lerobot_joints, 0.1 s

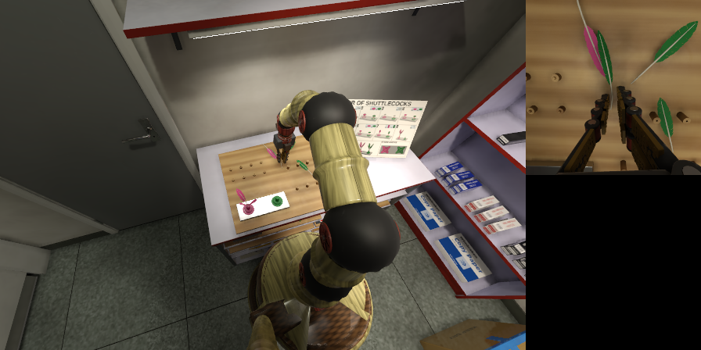R joints 15 8 62 67 0 42 166, 583 -145 51, 0 0 -100, -2 -100 0, 13. Torso joints 241. Camera 43 165 898, 49 -19 -85, -35 -94 0
{"j1.pos": 14.9, "j2.pos": 8.5, "j3.pos": 62.0, "j4.pos": 67.2, "j5.pos": 0.4, "j6.pos": 42.1, "j7.pos": 165.7, "grip.pos": 10, "t1.pos": 241.2}

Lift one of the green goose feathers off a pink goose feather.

{"j1.pos": 14.8, "j2.pos": 8.6, "j3.pos": 62.1, "j4.pos": 67.2, "j5.pos": 0.3, "j6.pos": 41.8, "j7.pos": 165.7, "grip.pos": 10, "t1.pos": 241.2}
